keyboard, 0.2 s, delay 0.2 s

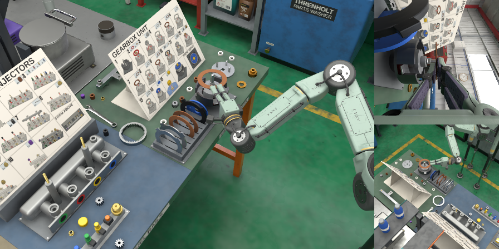R 97 1017 1018, -30 0 95, 0 -100 0, 2. Base. Camera 1143, -1 77 64, 100 1 0

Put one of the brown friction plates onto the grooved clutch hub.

> x2
